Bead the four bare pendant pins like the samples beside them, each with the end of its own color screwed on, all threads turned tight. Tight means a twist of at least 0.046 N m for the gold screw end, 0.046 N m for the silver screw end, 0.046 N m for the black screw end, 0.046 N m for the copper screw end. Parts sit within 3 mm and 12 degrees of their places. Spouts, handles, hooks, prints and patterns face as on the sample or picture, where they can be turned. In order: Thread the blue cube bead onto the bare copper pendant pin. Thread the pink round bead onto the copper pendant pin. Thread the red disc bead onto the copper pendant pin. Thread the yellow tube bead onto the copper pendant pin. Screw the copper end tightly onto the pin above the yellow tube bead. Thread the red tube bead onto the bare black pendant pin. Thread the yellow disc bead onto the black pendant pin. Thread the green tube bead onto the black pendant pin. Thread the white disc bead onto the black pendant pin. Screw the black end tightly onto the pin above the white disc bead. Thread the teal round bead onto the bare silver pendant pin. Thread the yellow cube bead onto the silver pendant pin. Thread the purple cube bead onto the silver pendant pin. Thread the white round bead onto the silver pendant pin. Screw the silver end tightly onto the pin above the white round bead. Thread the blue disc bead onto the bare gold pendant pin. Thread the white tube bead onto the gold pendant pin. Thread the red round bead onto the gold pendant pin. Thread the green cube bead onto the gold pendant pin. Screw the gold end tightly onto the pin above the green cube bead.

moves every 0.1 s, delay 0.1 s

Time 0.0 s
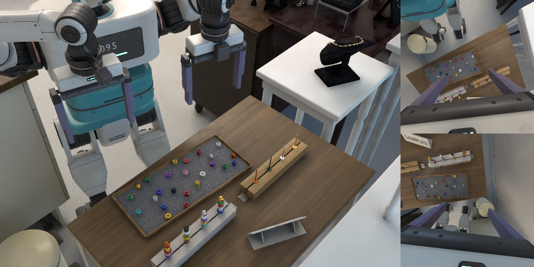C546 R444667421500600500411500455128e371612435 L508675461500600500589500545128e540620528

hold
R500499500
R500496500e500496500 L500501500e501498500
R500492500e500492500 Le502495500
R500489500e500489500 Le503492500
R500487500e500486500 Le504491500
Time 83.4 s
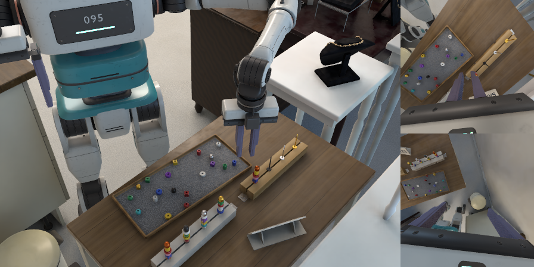C546 R405644412500600500405500470128e340594445 L525710443500600500599500515022e555635512

L464524528500485501500
L465526528500485501500
L467525527501485501500
L469524524501485501500
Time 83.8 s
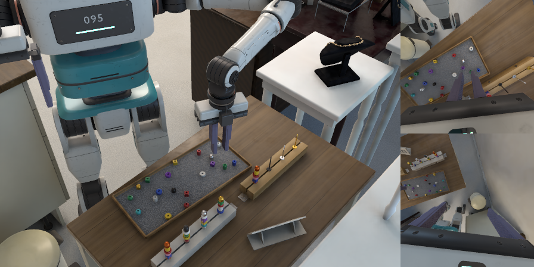C546 R405644412500600500405500470128e340594445 L509721455501600500593499537022e555639512

L473523521500485501500
L482517515500488500500
L490511509500491500500
L495505503500495501500
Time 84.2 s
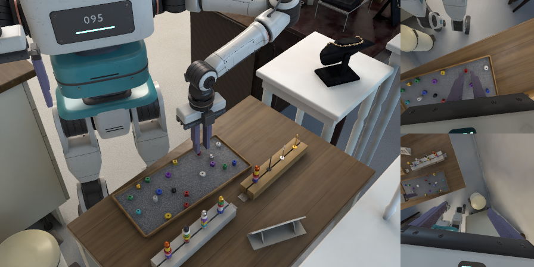C546 R405644412500600500405500470128e340594445 L499730463501600500583499555022e555642509

hold
L500500500
hold
hold
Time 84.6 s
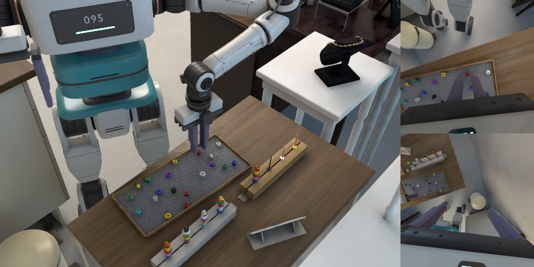C546 R405644412500600500405500470128e340594445 L498731464500600500582500557022e555643509

L501502500
L501505499
L500508499e498500496
L500510500
L500509500
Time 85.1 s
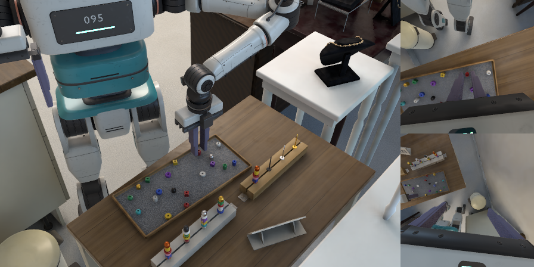C546 R405644412500600500405500470128e340594445 L498733463500600500582500557022e554643508

L500506500
L500503500
hold
hold
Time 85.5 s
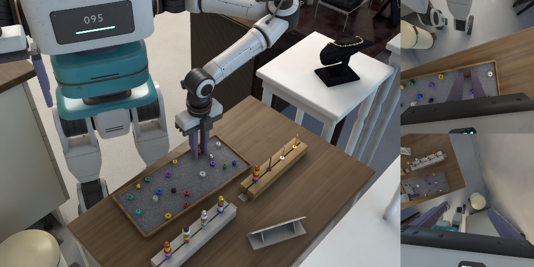C546 R405644412500600500405500470128e340594445 L498736463500600500582500557022e554644508

L500500501500500500486
hold
L500500500
hold
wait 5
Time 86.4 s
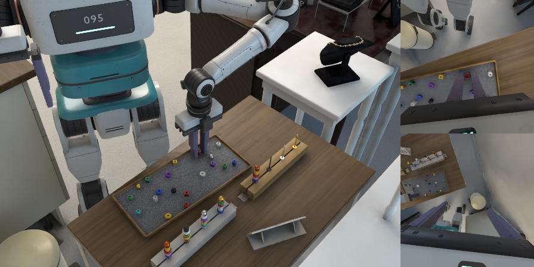C546 R405644412500600500405500470128e340594445 L498736463500600500582500557012e554644508

hold
hold
L500500500500500500497
L500500500500500500497
L500500500500500500497
L500500500500500500497
L500500500500500500504
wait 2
L500493500
L502485499
L509477496
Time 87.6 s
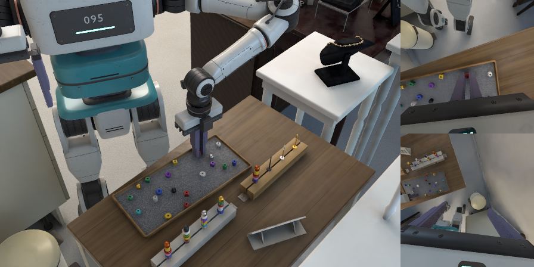C546 R405644412500600500405500470128e340594445 L499733464500600500582500557012e555643509

L519472492
L532473487
L542477483501499499500
L547482481
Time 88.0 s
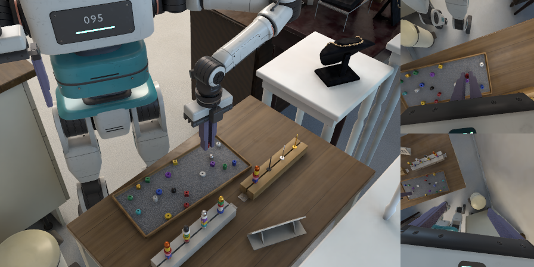C546 R405644412500600500405500470128e340594445 L509722459499600500582500558012e557639517

L548486480
L549488480e501496506
L549489480e500495502
L545492481499499500500e499496498
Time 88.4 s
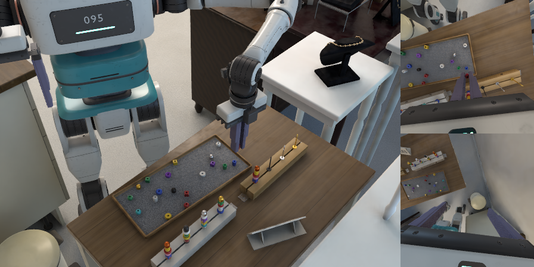C546 R405644412500600500405500470128e340594445 L531715450500600501581500558012e557637519

L540495483
L530498488
L518500493
L508501497
